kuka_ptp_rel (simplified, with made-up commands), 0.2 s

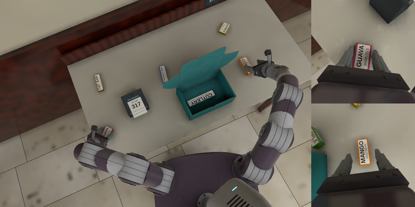R joints 29 43 38 59 -108 -30 -109, 606 -374 849, 61 20 -77, 31 -95 -1, 69. L joints 66 32 56 72 -117 -45 -152, 337 457 793, 56 -31 -77, -50 -87 -1, 55. Torso joints 679. Base. Camera 31 147 2119, 31 2 -95, -10 -99 -6

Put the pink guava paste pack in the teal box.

R: PTP_REL {A1 -0.04, A2 0.70, A3 0.07, A4 -0.56, A5 0.31, A6 0.27, A7 -0.26}
L: PTP_REL {A1 0.08, A2 -0.14, A3 0.07, A4 0.09, A5 0.01, A6 0.03, A7 -0.10}
L: GRIP(52.4)
